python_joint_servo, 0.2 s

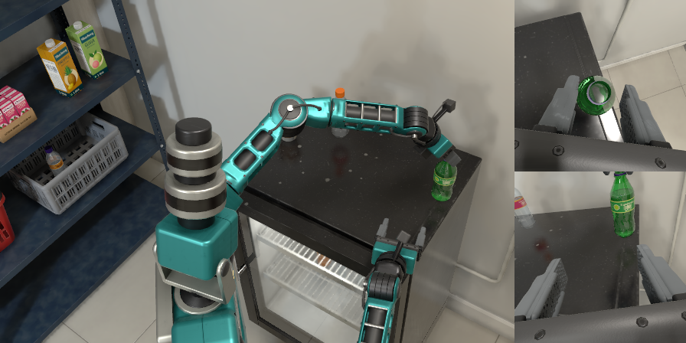R joints 44 -1 -57 86 -149 33 7, 513 214 122, 50 84 -22, 86 -52 0, 78. L joints -66 142 50 61 -84 50 41, 685 391 169, 56 18 -81, 30 -95 0, 47. Torso joints 205. Camera 159 -593 1230, 2 70 -71, 98 -14 -11
right.servo_j([0.772, -0.014, -0.991, 1.507, -2.599, 0.582, 0.116])
right.gripper.move(0.078)
left.servo_j([-1.148, 2.474, 0.870, 1.058, -1.466, 0.870, 0.709])
left.gripper.move(0.047)
torso.move(0.205)

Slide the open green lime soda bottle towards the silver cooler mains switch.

right.servo_j([0.771, -0.013, -0.990, 1.509, -2.600, 0.583, 0.117])
left.servo_j([-1.094, 2.456, 0.860, 1.106, -1.468, 0.898, 0.723])
left.gripper.move(0.054)
